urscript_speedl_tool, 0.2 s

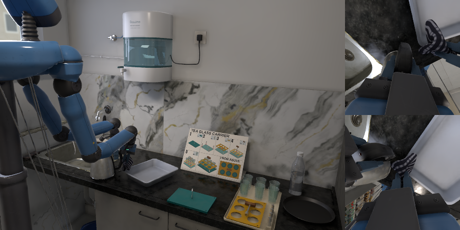R -281 679 1578, -21 93 30, 98 20 5, 10. L -358 683 1645, 0 100 0, 29 0 -96, 39. Base. Camera 810, 0 23 97, 100 -2 0

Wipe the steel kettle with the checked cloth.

speedl(in_tool([-0.007, -0.073, 0.016, 0.16, 0.29, -0.58]), a=5) # right
rq_move(240) # right
speedl(in_tool([0.000, 0.005, 0.001, -0.01, 0.00, 0.08]), a=5) # left
rq_move(177) # left
set_base([0.000, 0.000, 0.00])
